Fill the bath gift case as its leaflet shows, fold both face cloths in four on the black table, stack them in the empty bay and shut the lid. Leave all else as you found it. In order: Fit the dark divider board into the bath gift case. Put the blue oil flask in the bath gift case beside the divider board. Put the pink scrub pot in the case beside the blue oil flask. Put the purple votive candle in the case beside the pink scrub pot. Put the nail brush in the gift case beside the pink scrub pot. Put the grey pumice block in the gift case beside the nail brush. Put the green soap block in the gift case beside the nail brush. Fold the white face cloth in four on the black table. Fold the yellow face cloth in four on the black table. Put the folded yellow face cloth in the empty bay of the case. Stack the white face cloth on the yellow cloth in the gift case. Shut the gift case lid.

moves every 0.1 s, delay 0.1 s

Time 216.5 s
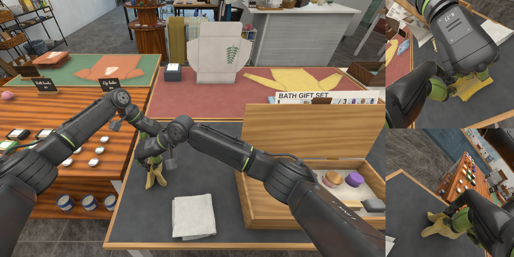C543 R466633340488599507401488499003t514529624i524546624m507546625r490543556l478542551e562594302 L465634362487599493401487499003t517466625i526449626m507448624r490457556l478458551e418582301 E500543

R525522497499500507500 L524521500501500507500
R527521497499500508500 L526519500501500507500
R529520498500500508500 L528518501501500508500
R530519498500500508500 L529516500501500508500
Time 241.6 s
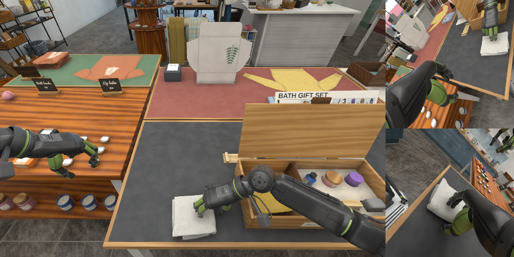C543 R517653311486599499401486494051t515514624i524579626m506579625r490540566l478539560e607604271 L426602320500600500430500429041t515481624i524425626m507426625r490460566l479461560e369555240 E500543

hold
hold
Rm500500501
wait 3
R500501500
hold
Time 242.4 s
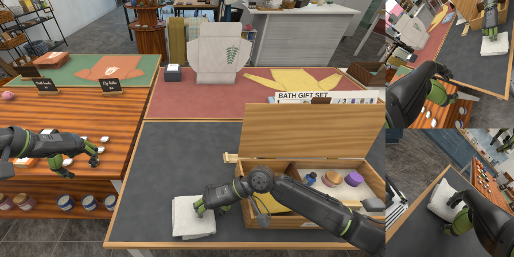C543 R517653311486599499401486494050t515514624i524579626m506579626r490540566l478539560e607604271 L426602320500600500430500429041t515481624i524425626m507426625r490460566l479461560e369555240 E500543

R501501499
R501501499m500501500
hold
hold
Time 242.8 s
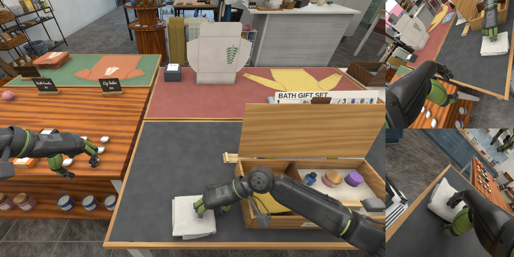C543 R517654311486599499401486494051t515514624i524579625m506579625r490540566l478539560e607605271 L426602320500600500430500429041t515481624i524425626m507426625r490460566l479461560e369555241 E500543

Ri500501499
Rm500501500
hold
hold
R500501499
Ri500500501
R500501499
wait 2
R501502499
hold
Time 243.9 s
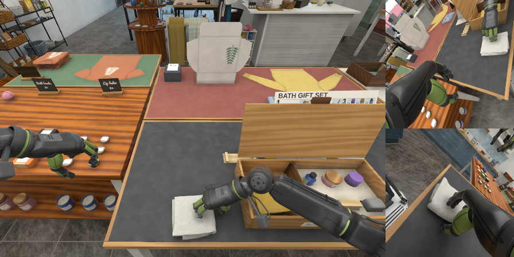C543 R517654311486599499401486494050t515514624i524579625m506579625r490540566l478539560e606605271 L426602320500600500430500429041t515481624i524425626m507426625r490460566l479461560e369555241 E500543

hold
Rt500505500i500495500m500496500
hold
Rt500505500i500495500m500496500
Rt500504500i500495500m500495500
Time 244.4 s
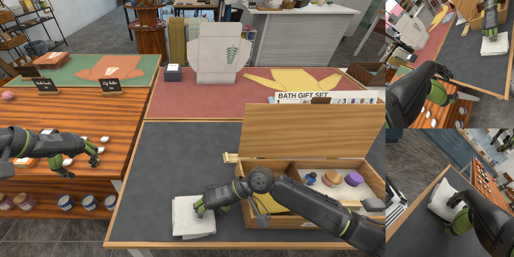C543 R516654311485599499401485494044t515518624i524577625m506577625r490540566l478539560e607605271 L426602320500600500430500429041t515481624i524425626m507426625r490460566l479461560e369555241 E500543

Rt500504500i500495500
Ri500494500m500495500
Rt500503500m500495500
Rt500503500i500493500m500495500
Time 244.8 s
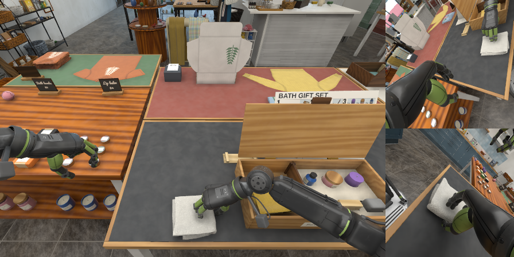C543 R516654311485599499401485494038t515522624i524574626m507575625r490540566l478539560e607605271 L426602320500600500430500429041t515481624i524425626m507426625r490460566l479461560e369555241 E500543

Rm500494500
Rt499503500i499495499
R503503499t499503500i499498499m500494499
Rt500503500m499493499
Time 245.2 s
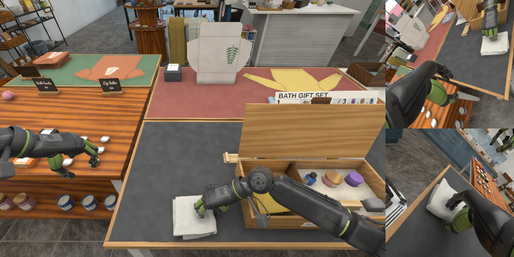C543 R516654311485599499401485494032t515525624i524572626m507572626r490540566l478539560e607605271 L426602320500600500430500429041t515481624i524425626m507426625r490460566l479461560e369555241 E500543

Rt500503500m499498499
Rt500503500i500499500
Rt500503500
Rt500503500i500499500m500499500
Rt500503500
Rt500503500m500499500
Rt500505499i499495499m500496499
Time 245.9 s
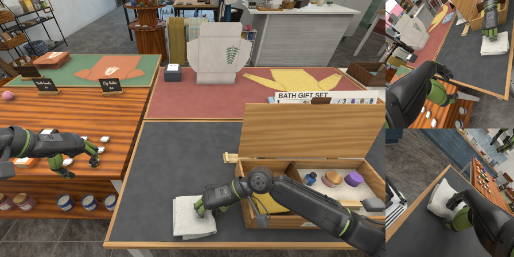C543 R516654311485599499401485494027t515531624i524573626m506573626r490540566l478539560e606605271 L426602320500600500430500429041t515481624i524425626m507426625r490460566l479461560e369555241 E500543

Rt502518494i499488498m500489497r500501498l501501498
Rt503529487i498481495m499482494r500500497
Rt504529486i498481495m499482494l501500497
R503502499i498483495m499485494r500500497l500500498
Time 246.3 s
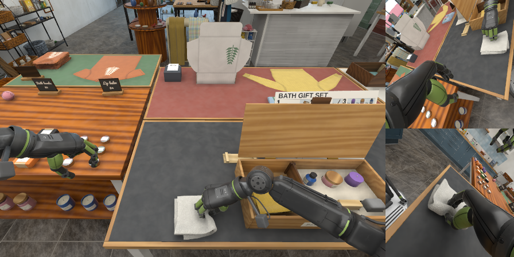C543 R516654311485599499401485494006t515545620i523566624m506565624r490540563l479540557e607605271 L426603320500600500430500429041t515481624i524425626m507426625r490460566l479461560e369555241 E500543

Rt504520490r500500497l500500498
Ri498484496m500486495l500500498
Rt504521489i498484495r500500497l501501498
Ri498483495m499485494l501501498
R503502499t504522488i498483494m499484493r500501497l500501498
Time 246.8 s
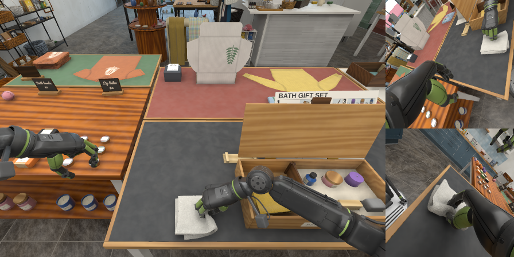C543 R516654311485599499401485494005t515545620i523566625m507565624r490540560l479540554e607605271 L426602320500600500430500429041t515481624i524425626m507426625r490460566l479461560e369555241 E500543

R503499499l500500498
R502494499i498483494r500501498l500500498
R501486499r500501498l500501498
R499478499
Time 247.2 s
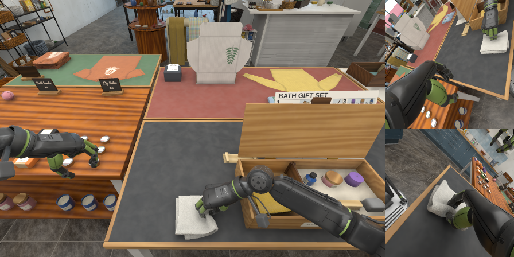C543 R516652311486599499401486494005t515545620i523565625m506564624r490541557l479541552e607604271 L426602320500600500430500429041t515481624i524425626m507426625r490460566l479461560e369555241 E500543

R498473499501500499500t504523488i498483494r500501499
R499470500r500502499
R500467502500501500500
R501464504
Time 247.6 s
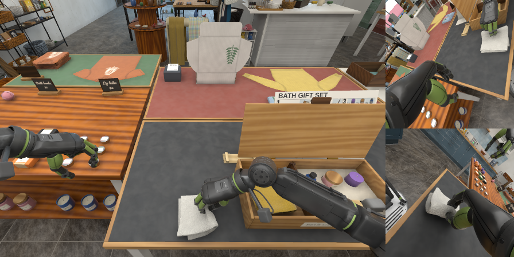C543 R516641311487599500401487494005t515545620i523565625m507564624r490543556l478542551e608600275 L426602320500600500430500429041t515481624i524425626m507426625r490460566l479461560e369555240 E500543

R502462506500501500500
R503461507500502500500
R503460508500502500500
R503460508500502500500
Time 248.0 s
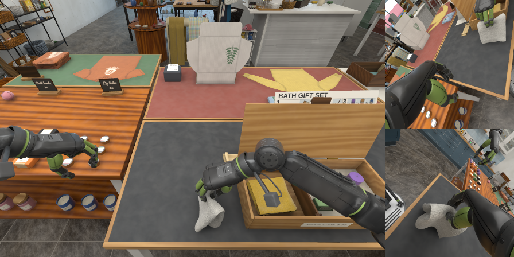C543 R516624314487599500401487497005t515545620i523564625m507564624r490543556l478542551e608594280 L426602320500600500430500429041t515481624i524425626m507426625r490460566l479461560e369555240 E500543

R505461509m499484493
R509463510500501500500
R518469512500501500500
R528478513500501500500
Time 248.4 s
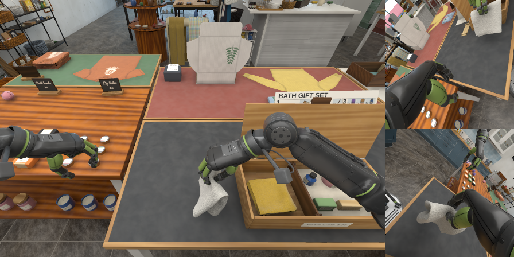C543 R519608319487599500401487499005t515545621i523564625m507564624r490543556l478542551e609588284 L426602320500600500430500429041t515481624i524425626m507426625r490460566l479461560e369555240 E500543

R535487513i498483494
R538494513
R538498512
R537501512
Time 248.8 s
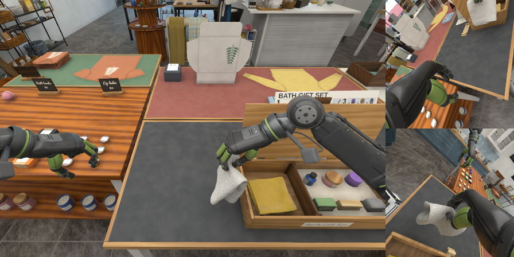C543 R534604325487599500401487499005t515545621i523564625m507564624r490543556l478542551e616584279 L426602320500600500430500429041t515481624i524425626m507426625r490460566l479461560e368555240 E500543

R534507509500500497500
R530513506500500495500
R525518503500500494500
R522521502500501494500t504524487
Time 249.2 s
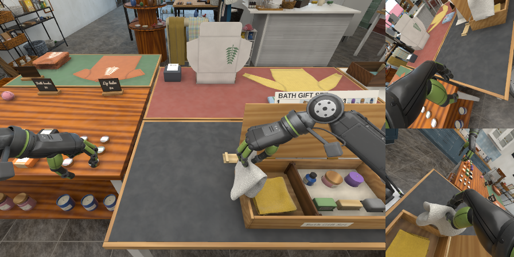C543 R549609329493600500400493499005t515545621i523564625m507564624r490543556l478542551e619582275 L426602320500600500430500429041t515481624i524425626m507426625r490460566l479461560e368555240 E500543

R519522500500500494500m499484493
R519521500500500493500
R519521499500500493500e504497495
R518520499500500494500i498483494
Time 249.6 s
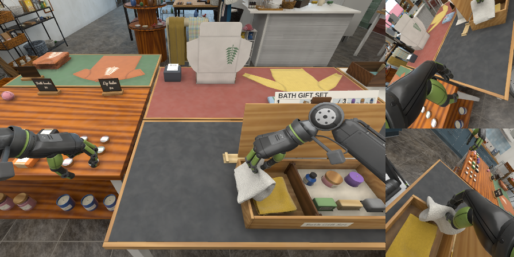C543 R557618330501600500400501500005t515544621i523564625m506563624r490543556l478542551e621582272 L426602320500600500430500429041t515481624i524425626m507426625r490460566l479461560e368555240 E500543

R518519499500500494500
R518519499500500494500
R517519499501500494500t504525487
R517518499501500494500m499484493
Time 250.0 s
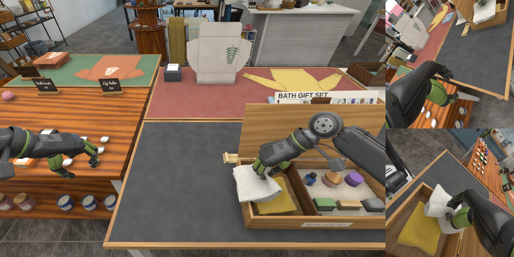C543 R566628330511599500401511500005t515544621i523563625m506563624r490543556l478542551e623583269 L426603320500600500430500429041t515481624i524425626m507426625r490460566l479461560e368555240 E500543

R517517498500500494500
R517516497500500494500t504526486
R517515497500500495500i498483494
R516513496500500496500
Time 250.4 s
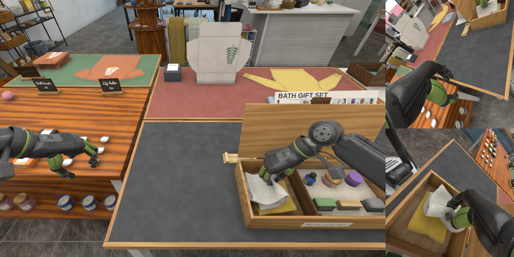C543 R572635329518598500402518500005t515543621i523563625m506563625r490543556l478542551e624583267 L426603320500600500430500429041t515481624i524425626m507426625r490460566l479461560e368555240 E500543

R516512495500500496500
R516511495500500496500m499484493
R515510496501500497500t504527486
R513510496501500497500
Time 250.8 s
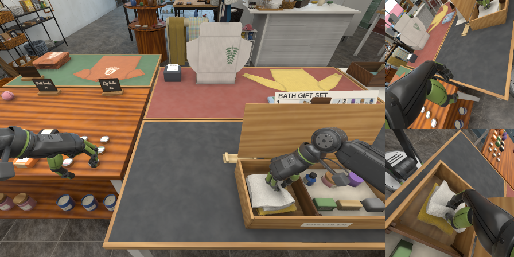C543 R579640327524597500403524499005t515543622i523562625m506562625r490543556l478542551e625582264 L426603320500600500430500429041t515481624i524425626m507426625r490460566l479461560e368555240 E500543

R510507496
R507504497500500498500t504528485i498483494
hold
hold
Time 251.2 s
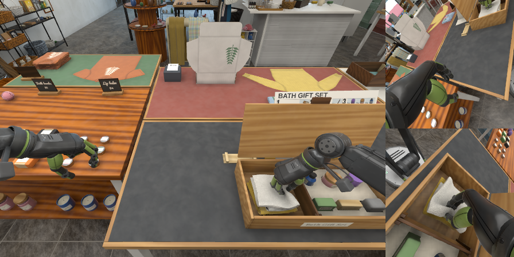C543 R583643326527596501404527500005t515543622i524562625m506562625r490543556l478542551e626582263 L426603320500600500430500429041t515481624i524425626m507426625r490460566l479461560e368555240 E500543

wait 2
Rt504528485
Rt503517492i498489496m499489495r499499502l500499501
Rt501497500i499500499m500500499r500497506l500499503
Rt500481502i500508500m500508500r500498507l501497506
Rt500479502i500509500m500510500r500499505l501498507
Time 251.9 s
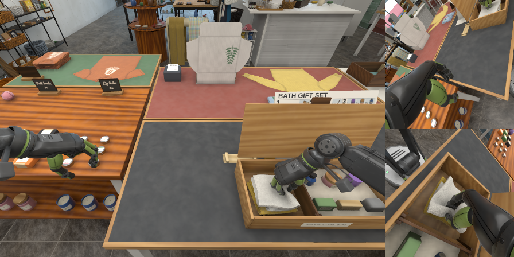C543 R583643326527596501404527500012t516537623i523564625m506564624r490541561l478540554e626582263 L426603320500600500430500429041t515481624i524425626m507426625r490460566l479461560e368555240 E500543

Rt499480502i500509501m500509501r500500502
Rt500492501i500504501m500504501r500500502
Rt500499500i500501500r500500502
Rm500499500r500500502l500500501
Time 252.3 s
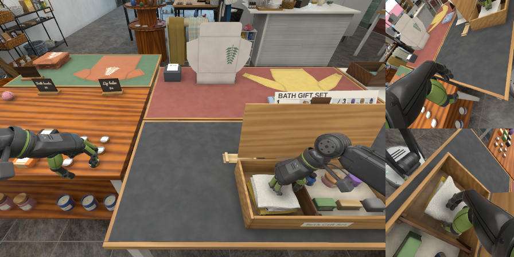C543 R583643326527596501404527500036t515521625i523571625m506572625r490541564l479539559e626582263 L426603320500600500430500429041t515481624i524425626m507426625r490460566l479461560e368555240 E500543

R499496499t500502500r500500502
R498493499
R497487499r500499501
R495480499
R493471499
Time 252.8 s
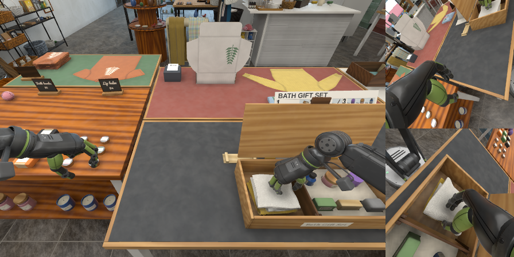C543 R582639326527596501404527500034t515522625i523571625m506571625r490540566l478539560e626581264 L426603320500600500430500429041t515481624i524425626m507426625r490460566l479461560e368555240 E500543

R492465499500501501500
R494458503500503501500
R497454507501506502500
R501456513503511503500
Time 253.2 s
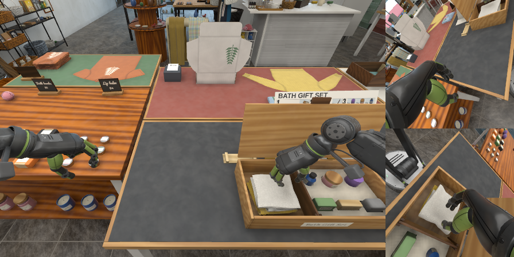C543 R579623328526597500403526503034t515522625i523571625m506571625r490540566l478539560e626577266 L426603320500600500430500429041t515481624i524425626m507426625r490460566l479461560e368555240 E500543

R506462519504515504500
R508466522504517504500
R507466522504517505500e500489506
R506466522505517505500
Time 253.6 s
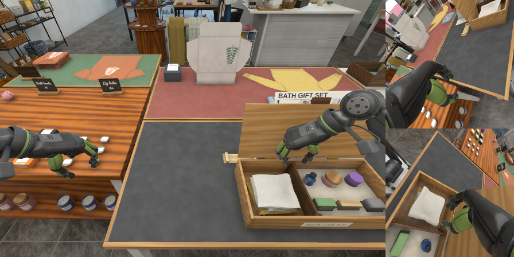C543 R581607336520598500405520526034t515522625i523571625m506571625r490540566l478539560e626572268 L426603320500600500430500429041t515481624i524425626m507426625r490460566l479461560e368555240 E500543

R507466522505518504500
R507466522505518504500
R507466521505517505500
R506466521505517505500
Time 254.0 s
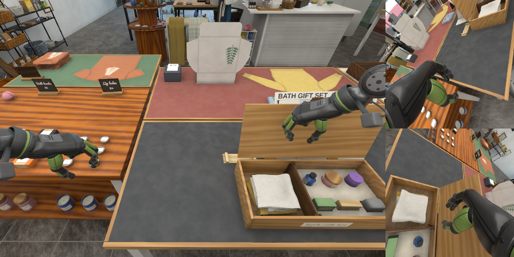C543 R584593346514599503415511551034t515522625i523571625m506571625r490540566l478539560e626569272 L426603320500600500430500429041t515481624i524425626m507426625r490460566l479461560e368555240 E500543

R506467522505517504500
R507468524505517504500
R507470525504517504500
R507473528504518504500
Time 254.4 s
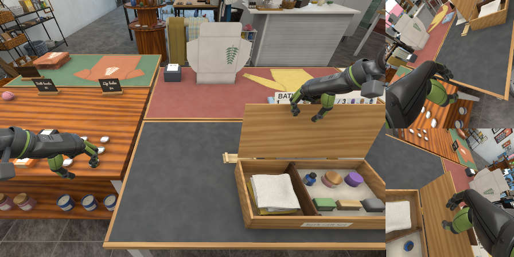C543 R587579357508599506430501572034t515522625i523571625m506571625r490540566l478539560e622566278 L426603320500600500430500429041t515481624i524425626m507426625r490460566l479461560e368555240 E500543

R507477532505518504500
R508480536505517504500
R508483539505517504500
R508485540505518504500
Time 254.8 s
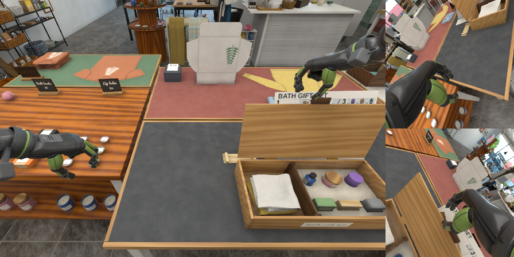C543 R590570372504599510452493587034t515522625i523571625m506571625r490540566l478539560e616562287 L426603320500600500430500429041t515481624i524425626m507426625r490460566l479461560e368555240 E500543

R508485541505518504500
R509485541505517503500
R508485541505517503500
R508486539505517503500
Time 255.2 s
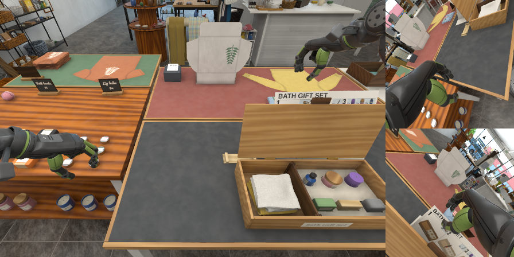C543 R593564391501599516477485596034t515522625i523571625m506571625r490540566l478539560e606556297 L426603320500600500430500429041t515481624i524425626m507426625r490460566l479461560e368555240 E500543

R507487536504516503500
R506490527503512502500
R503493516503508501500
R503497507
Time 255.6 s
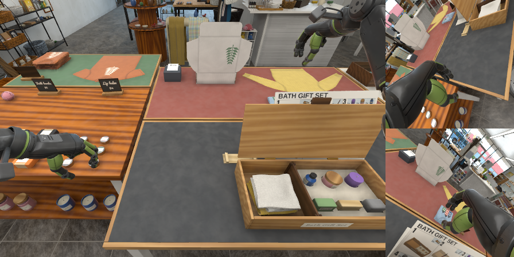C543 R595559405500598519498481598034t515522625i523571625m506571625r490540566l478539560e596548303 L426603320500600500430500429041t515481624i524425626m507426625r490460566l479461560e369555240 E500543

hold
hold
hold
hold
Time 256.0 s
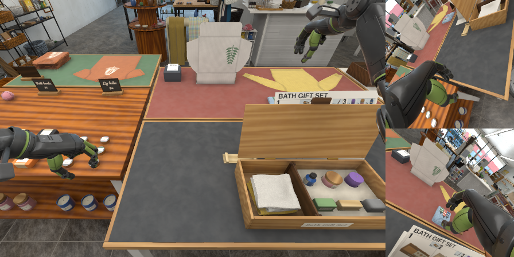C543 R596559406501598521500479598034t515522625i524571625m506571625r490540566l478539560e595548304 L426603320500600500430500429041t515481624i524425626m507426625r490460566l479461560e368555240 E500543

hold
R500499498
hold
R500499498
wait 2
B499500500
B491497500
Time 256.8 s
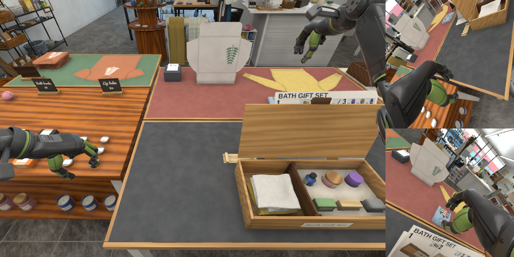C543 R596559406501598521500479598034t515522625i524571625m506571625r490540566l478539560e595548304 L426603320500600500430500429041t515481624i524425626m507426625r490460566l479461560e368555240 E500543

B478493501
B463488502
B453485502
B449484501
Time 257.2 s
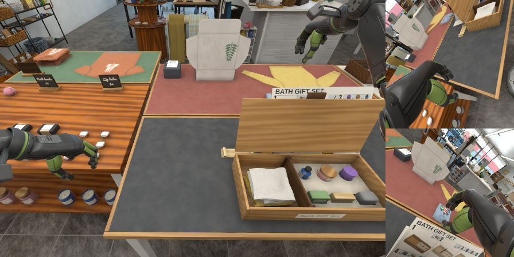C543 R596559405501598521500479598034t515522625i524571625m506571625r490540566l478539560e597549301 L426603318500600500430500429041t515481624i524425626m507426625r490460566l479461560e369553236 E500543

B452485501
B461488501
B475493501
B490497501
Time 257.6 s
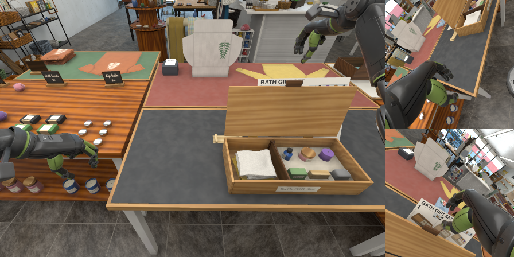C542 R595558407500598522500478598034t515522625i523571625m506571625r490540566l478539560e594548307 L426602321500600501430500429041t515481624i524425626m507426625r490460566l479461560e367555243 E500543

hold
hold
hold
hold
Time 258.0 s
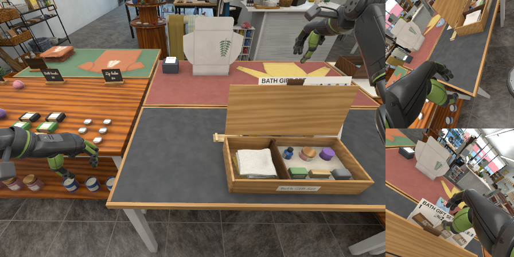C543 R596559406501598520500480598034t515522625i524571625m506571625r490540566l478539560e595548303 L426603320500600500430500429041t515481624i524425626m507426625r490460566l479461560e369555239 E500543

hold
hold
hold
hold
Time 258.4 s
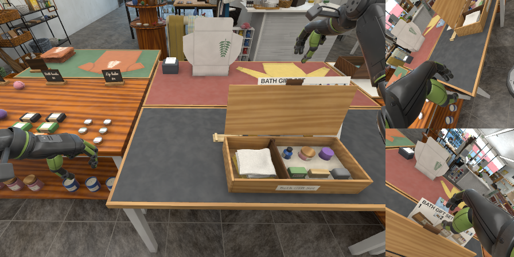C543 R596559406501598521500479598034t515522625i524571625m506571625r490540566l478539560e595548304 L426603320500600500430500429041t515481624i524425626m507426625r490460566l479461560e368555240 E500543

hold
R502508497t500501500
R504517495t500509498i500497500m500497499r500500499l500500499
R505522496500501501500t500503500m500497500r500501500l501500500
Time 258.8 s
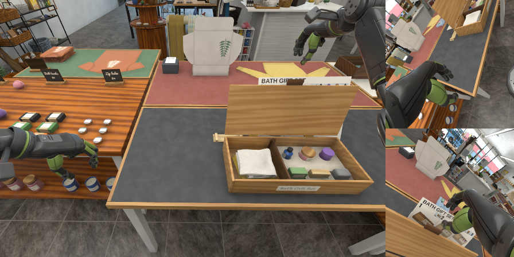C543 R596563406501598521500479598032t515524624i524571625m506571625r490540566l478539559e597551303 L426603320500600500430500429041t515481624i524425626m507426625r490460566l479461560e369555240 E500543

R504520497t500509498i500496499m500496499r500500499l501500499
R503512498t500498500i500501500m500501500r500500501l500500501
Rt500498500i500500501m500500501
Ri500500501m500501501
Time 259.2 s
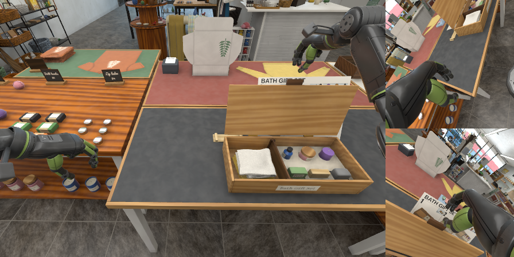C543 R597568405500598521501479598027t515527624i524569625m506569625r490540566l479539560e599555302 L426603320500600500430500429041t515481624i524425626m507426625r490460566l479461560e368555240 E500543

R500499498t500498501
R500500498
R500504497
R501508496
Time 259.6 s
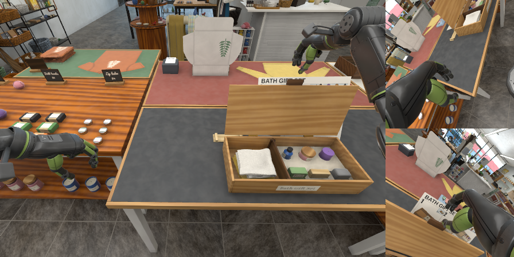C543 R597569405500598521501479598028t515525624i523568626m506569625r490540566l478539560e599556302 L426603320500600500430500429041t515481624i524425626m507426625r490460566l479461560e368555240 E500543

R501516494
R501522491
R501524484501501501500
R501520476503502501500
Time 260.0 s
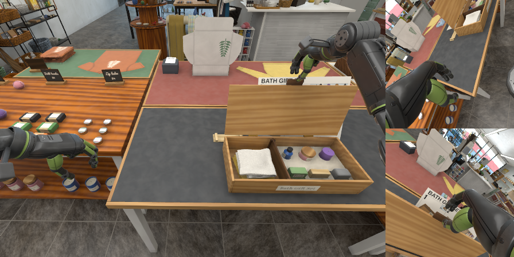C543 R597578401500598521501479598028t515525625i523568626m506569625r490540566l478539560e605564297 L426603320500600500430500429041t515481624i524425626m507426625r490460566l479461560e368555240 E500543

R501510465506503501500
R501500456508505502500
R501498452509505502500m500499500e535511455
R501501452508505502500e532505453
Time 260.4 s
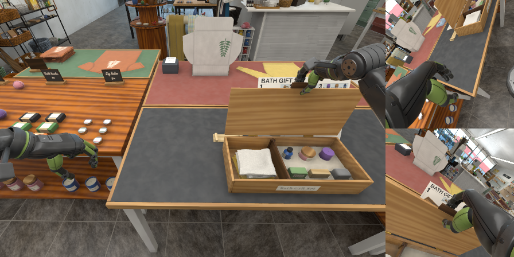C543 R598580385501595533508467594029t515525625i524568626m506569626r490540566l478539560e619573280 L426603320500600500430500429041t515481624i524425626m507426625r490460566l479461560e368554240 E500543

R501506454508505503500
R500509455508505503500
R500514456508505503500
R501517457508505503500
